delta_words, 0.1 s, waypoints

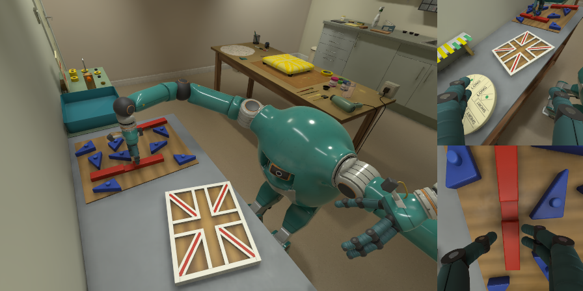R -313 646 702, 0 100 -1, -46 1 89, 40, tips 0 -31 145, 12 26 146, -12 26 146. L 323 457 293, -73 68 11, 32 20 93, 126, tips 0 75 145, 12 -74 147, -12 -74 147. Base. Camera 709, 3 63 78, 100 -5 0

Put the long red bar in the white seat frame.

R up 1 tipaway 0 open 9t500497501i500506501m500506501 L right 0 B500500500
